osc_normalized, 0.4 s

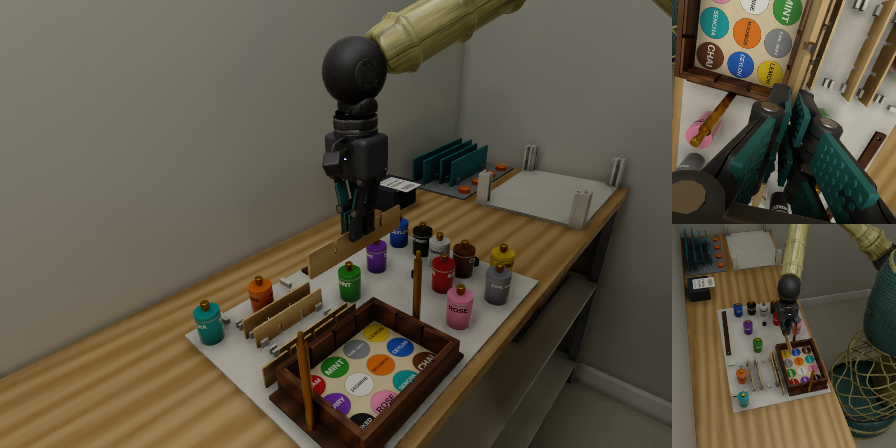R 623 107 1101, 1 1 -100, 99 12 1, 3. Base. Camera 186 482 1390, 71 -54 -44, -63 -78 -6

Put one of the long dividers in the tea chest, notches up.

[-0.447, 0.210, 0.139, 0.000, 0.000, 0.000, 1.00, 0.000, 0.000, 0.000]
